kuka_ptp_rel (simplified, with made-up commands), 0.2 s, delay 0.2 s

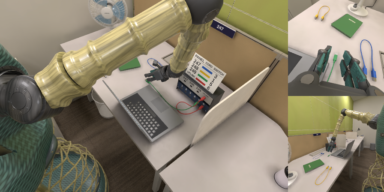R joints 135 49 -13 110 -133 31 -146, 624 -450 83, 36 61 -70, 84 -54 -4, 38. Torso joints 668. Base. Camera -178 -601 895, 61 15 -78, 25 -97 1

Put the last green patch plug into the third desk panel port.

PTP_REL {A1 -0.33, A2 0.10, A3 0.33, A4 -0.10, A5 0.02, A6 0.08, A7 -0.25}
